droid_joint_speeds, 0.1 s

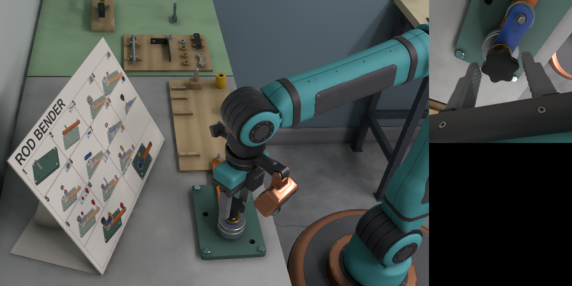R joints -32 -8 108 0 79 -113, 497 272 98, 0 0 -100, -57 -82 0, 53. Camera 517 1015 899, 4 -75 -66, -99 -12 9

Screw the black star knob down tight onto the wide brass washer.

[0.00, 0.00, -0.01, 0.01, 0.00, -1.02, 0.52]
